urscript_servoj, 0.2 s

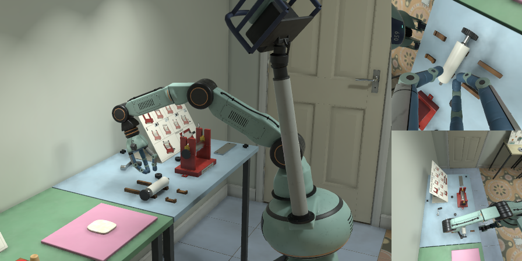R joints 0 44 59 4 91 9, 522 17 95, -40 6 -92, 90 -16 -40, 20, tips 0 -38 147, 7 4 146, -8 4 148. Torso joints 191. Base. Camera -243 1690 835, 30 -91 -30, -95 -31 -1
servoj([-0.0032, 0.7604, 1.0238, 0.0621, 1.5800, 0.1616])
rq_move(218)
set_thumb([0.000, -0.038, 0.147])
set_index([0.007, 0.004, 0.146])
set_middle([-0.008, 0.004, 0.148])
set_torso([0.191])
set_base([0.000, 0.000, 0.0000])

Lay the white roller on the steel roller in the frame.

servoj([-0.0036, 0.7638, 1.0192, 0.0650, 1.5798, 0.1557])
rq_move(219)
set_index([0.006, 0.004, 0.146])
